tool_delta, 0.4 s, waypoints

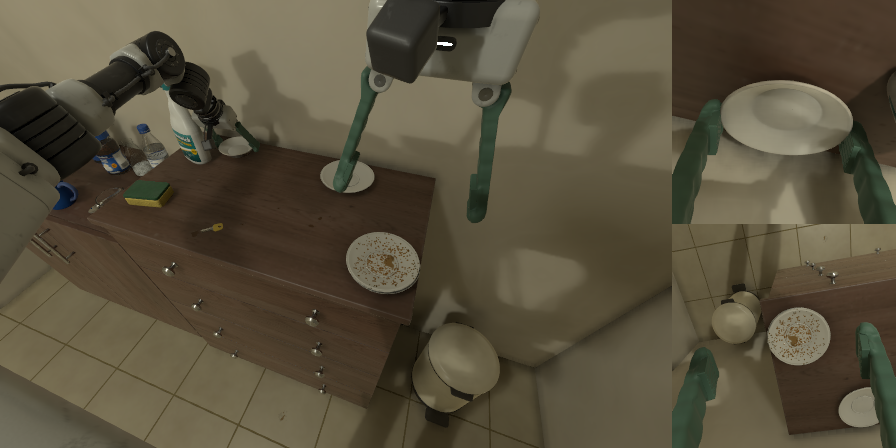R 74 191 227, 0 100 0, -94 0 33, 124. L -304 463 772, 8 87 49, -99 0 16, 106. Camera 1446, 0 73 68, 100 0 0

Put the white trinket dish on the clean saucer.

R500500500 L486500476500499501490
